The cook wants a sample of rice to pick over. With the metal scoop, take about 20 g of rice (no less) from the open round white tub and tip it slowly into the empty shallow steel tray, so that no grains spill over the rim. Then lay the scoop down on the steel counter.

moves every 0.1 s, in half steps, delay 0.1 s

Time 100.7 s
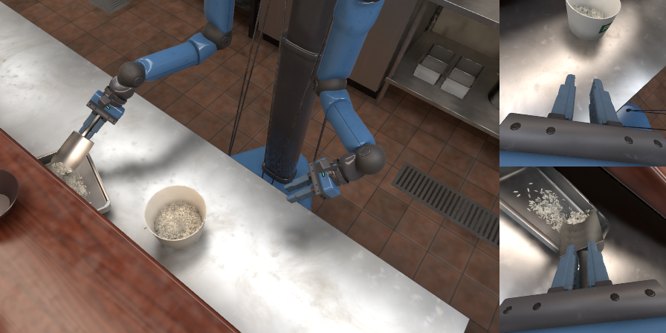C556 R388733429437558449424440525016e485700512 L538723376422561490488500599024e571700459

R503502501508494512500
R503500501509492514500
R503500501510492516500
R502500499509494514500
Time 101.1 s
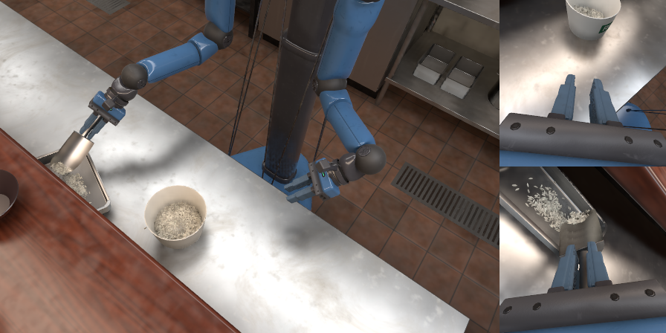C556 R388733429434556449429432518016e486700513 L538723376422561490488500599024e571700459

R502500499506496511500
R500500500504496507500
R500500500504498505500
hold
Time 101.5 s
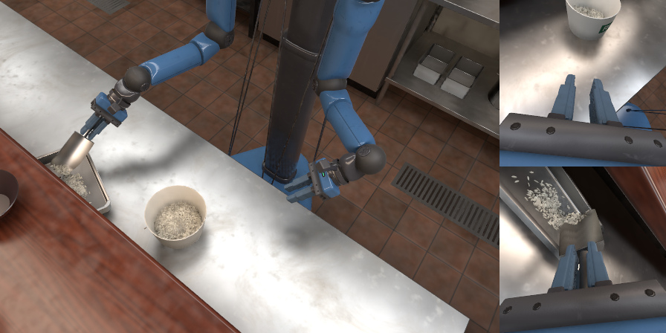C556 R388734429432553449434426511016e487700514 L538723376422561490488500599024e571700459

hold
hold
hold
hold
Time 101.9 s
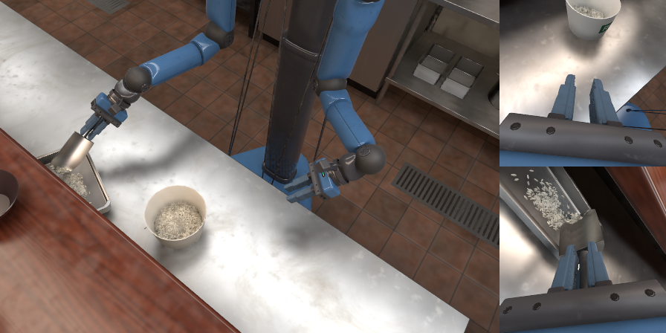C556 R388734429431553450435425510016e487700514 L538723376422561490488500599024e571700459

hold
hold
hold
hold
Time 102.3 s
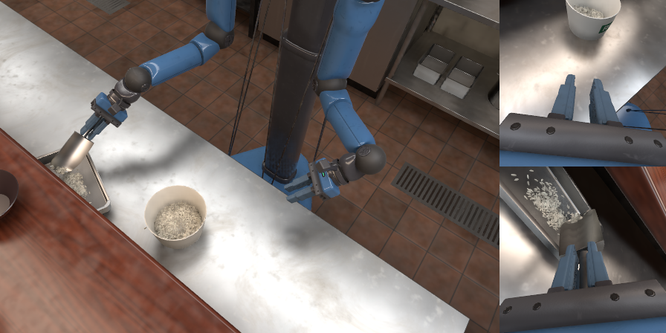C556 R388734429431553450435425510016e487700514 L538723376422561490488500599024e571700459

hold
hold
hold
R501498502495502498500
R501496502487504492500
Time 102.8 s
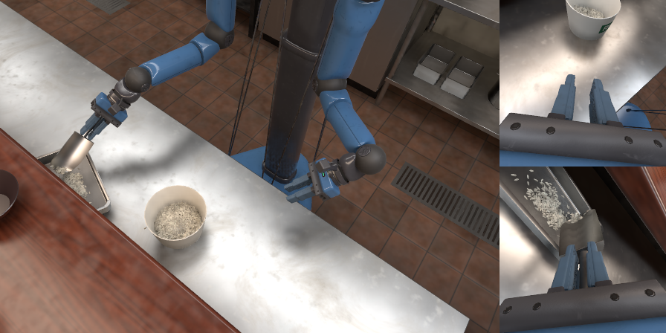C556 R388734429431553450435425510016e487700514 L538723376422561490488500599024e571700459

R504494505476508485500
R506494506467512477500
R509494508462512475500
R511494507459512474500
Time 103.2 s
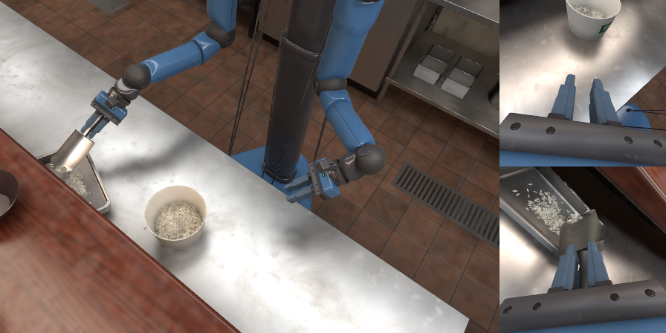C556 R389733430434552445428436526016e488700515 L538723376422561490488500599024e571700459

R513494506457510472500
R513496506457506472500
R513500508457502474500
R513500508460500476500
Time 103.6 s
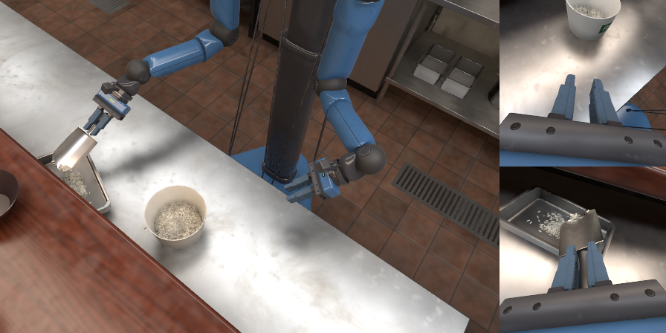C556 R392732431440545434420464548016e491700517 L538723376422561490488500599024e571700459

R513498508461498478500
R516498505463494477500
R527492499464490481500
R542486492466484482500
